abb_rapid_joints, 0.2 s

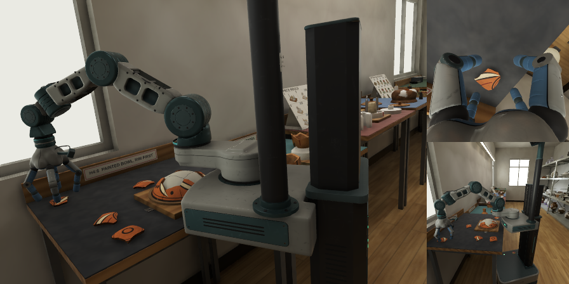R joints 3 -20 48 72 1 60 -39, 692 129 53, 1 -1 -100, 58 81 0, 92, tips 0 -56 158, 55 0 157, 0 55 157, -76 0 158. Torso joints 563. Base. Camera -218 677 371, 47 -86 -22, -88 -46 -11
MoveAbsJ [2.7,-19.6,47.7,72.0,1.3,60.1,-38.7], vmax, fine, tool0;
g_MoveTo 92.2;
Set_thumb [0.0,-55.8,157.5];
Set_index [55.3,0.0,157.3];
Set_middle [0.0,55.4,157.2];
Set_ring [-75.7,0.0,157.8];
Set_torso [563.5];
Set_base [0.0,0.0,0.0];

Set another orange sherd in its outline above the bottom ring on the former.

MoveAbsJ [2.4,-19.0,48.6,70.1,2.3,60.9,-39.4], vmax, fine, tool0;
g_MoveTo 92.9;
Set_thumb [0.0,-56.1,157.5];
Set_index [55.8,0.0,157.4];
Set_middle [0.0,55.9,157.3];
Set_ring [-64.7,0.0,157.8];
